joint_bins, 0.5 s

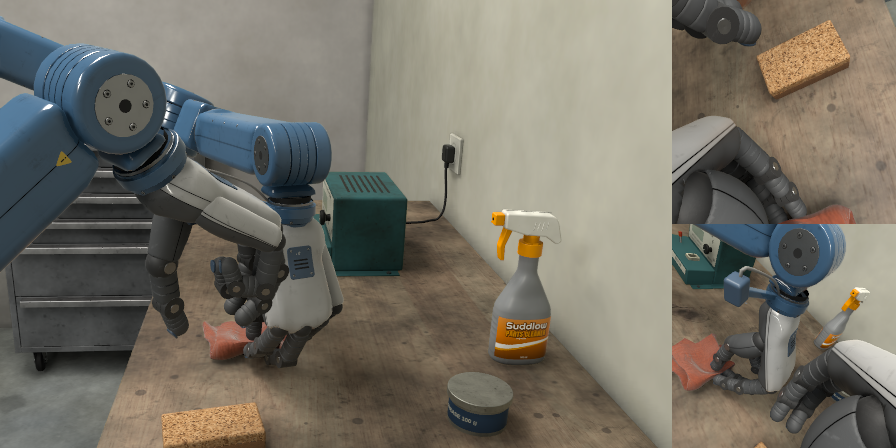R joints 31 37 -19 120 59 -91 9, 650 -198 159, -10 11 -99, 81 59 -1, 50, tips 22 30 176, 34 102 178, 9 102 178, -14 57 93, -30 55 85. L joints 66 14 -75 81 67 -92 2, 687 -21 32, -29 49 -82, -38 73 57, 4, tips 22 -50 175, 34 -74 178, 9 -76 177, -14 -59 82, -31 -57 75. Torso joints 467. Camera 762 -856 469, 3 95 -30, 100 -2 4

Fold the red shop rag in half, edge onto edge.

128 128 128 127 128 128 128 94 128 128 128 128 128 128 128 128 128 128 128 128 128 128 128 128 128 128 127 128 128 128 102 128 137 129 127 113 127 128 113 128 128 129 133 128 129 132 128
